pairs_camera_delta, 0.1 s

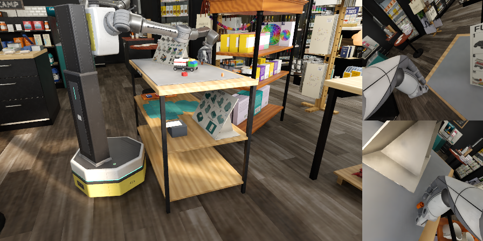R 176 -487 1929, 2 93 38, -56 -30 77, 15, tips 16 29 122, 18 73 123, 7 47 80, -11 44 71. L -428 -815 2041, 1 92 38, -11 38 -92, 0, tips 17 -40 134, 17 -61 135, 7 -47 80, -11 -43 71. Base. Camera 1167, -2 -92 -38

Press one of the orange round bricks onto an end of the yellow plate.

R: position x=+1 y=+7 z=+3 rotation rx=+0.0 ry=+0.0 rz=+0.0 grip=-2 thumb thumb_x=+0 thumb_y=+2 thumb_z=+0 index index_x=+1 index_y=-3 index_z=+0 middle middle_x=-1 middle_y=+0 middle_z=+0 ring ring_x=+0 ring_y=+0 ring_z=+0 | L: position x=+0 y=+0 z=+0 rotation rx=+0.0 ry=+0.0 rz=-0.1 thumb thumb_x=+0 thumb_y=+0 thumb_z=+0 index index_x=+0 index_y=+0 index_z=+0 middle middle_x=+0 middle_y=+0 middle_z=+0 ring ring_x=+0 ring_y=+1 ring_z=-1
